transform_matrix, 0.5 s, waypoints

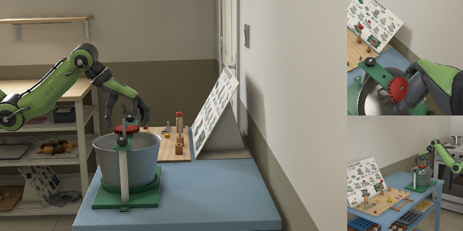R 657 -17 203, 1 -2 -100, 91 42 0, 84, tips 15 -3 124, 24 96 125, 6 97 125, -10 41 66. Base. Camera 1203 -1341 571, -28 93 -24, 96 28 -3
matrix: -0.418 0.908 0.005 0.657 0.908 0.418 -0.018 -0.017 -0.018 -0.003 -1.000 0.203; gripper: 0.084; thumb: 0.015 -0.003 0.124; index: 0.024 0.096 0.125; middle: 0.006 0.097 0.125; ring: -0.010 0.041 0.066
base: 0.000 0.000 0.000

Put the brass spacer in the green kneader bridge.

matrix: -0.395 0.919 -0.002 0.656 0.919 0.395 0.000 -0.016 0.001 -0.002 -1.000 0.245; thumb: 0.016 -0.004 0.124; ring: -0.011 0.041 0.065
